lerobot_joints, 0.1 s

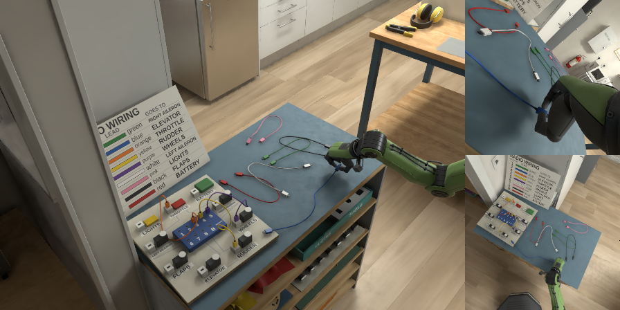R joints 16 28 114 -99 23, 510 -368 896, -5 -23 -97, 89 -46 6, 2, tips 18 33 107, 18 57 108, 7 45 65, -10 42 58. Torso joints 667. Base. Camera 557 790 1941, 21 -72 -66, -97 -24 -4
{"j1.pos": 16.3, "j2.pos": 28.3, "j3.pos": 114.1, "j4.pos": -98.9, "j5.pos": 23.1, "grip.pos": 3, "thumb_x.pos": 17.7, "thumb_y.pos": 33.5, "thumb_z.pos": 106.9, "index_x.pos": 18.4, "index_y.pos": 57.3, "index_z.pos": 107.5, "middle_x.pos": 6.6, "middle_y.pos": 44.6, "middle_z.pos": 65.2, "ring_x.pos": -10.0, "ring_y.pos": 42.5, "ring_z.pos": 58.5, "t1.pos": 667.3, "forward.pos": 0.0, "left.pos": 0.0, "turn_left.pos": 0.0}

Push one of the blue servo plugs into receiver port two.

{"j1.pos": 16.0, "j2.pos": 28.7, "j3.pos": 114.2, "j4.pos": -98.7, "j5.pos": 23.4, "grip.pos": 0, "thumb_x.pos": 18.0, "thumb_y.pos": 37.2, "thumb_z.pos": 105.1, "index_x.pos": 18.5, "index_y.pos": 54.9, "index_z.pos": 106.4, "middle_x.pos": 6.6, "middle_y.pos": 44.6, "middle_z.pos": 65.4, "ring_x.pos": -10.0, "ring_y.pos": 42.4, "ring_z.pos": 57.7, "t1.pos": 667.3, "forward.pos": 0.0, "left.pos": 0.0, "turn_left.pos": 0.0}
